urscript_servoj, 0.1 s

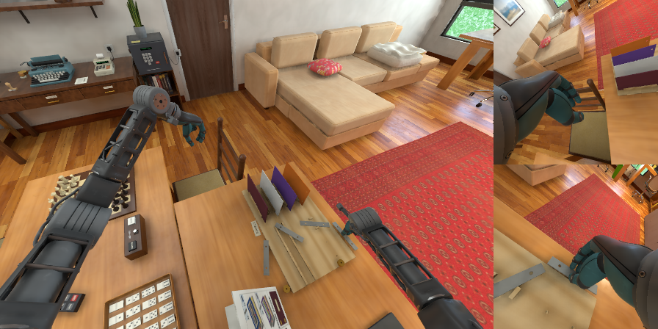R joints 59 24 -78 51 -135 62 -103, 670 -249 37, -16 18 -97, 75 -62 -24, 8, tips 16 37 123, 23 59 125, 6 61 125, -10 43 56. L joints 55 41 -22 72 55 -86 -12, 665 407 345, -8 1 -100, -95 31 8, 20, tips 15 -30 125, 24 -64 125, 6 -65 125, -10 -40 66. Torso joints 455. Base. Camera 233 29 818, 62 24 -75, 36 -93 0
servoj([1.0250, 0.4225, -1.3582, 0.8832, -2.3595, 1.0842, -1.7955]) # right
rq_move(232) # right
set_thumb([0.016, 0.037, 0.123]) # right
set_index([0.023, 0.059, 0.125]) # right
set_middle([0.006, 0.061, 0.125]) # right
set_ring([-0.010, 0.043, 0.056]) # right
servoj([0.9583, 0.7104, -0.3787, 1.2513, 0.9638, -1.4966, -0.2117]) # left
rq_move(202) # left
set_thumb([0.015, -0.030, 0.125]) # left
set_index([0.024, -0.064, 0.125]) # left
set_middle([0.006, -0.065, 0.125]) # left
set_ring([-0.010, -0.040, 0.066]) # left
set_torso([0.455])
set_base([0.000, 0.000, 0.0000])

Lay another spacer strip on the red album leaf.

servoj([1.0137, 0.5343, -1.3621, 1.0799, -2.3879, 1.1940, -1.6488]) # right
rq_move(239) # right
set_thumb([0.016, 0.038, 0.122]) # right
set_index([0.023, 0.060, 0.124]) # right
set_middle([0.006, 0.059, 0.124]) # right
set_ring([-0.010, 0.042, 0.056]) # right
servoj([0.9578, 0.7099, -0.3794, 1.2515, 0.9629, -1.4959, -0.2111]) # left
set_index([0.024, -0.065, 0.125]) # left
set_base([0.000, 0.000, -0.0002])
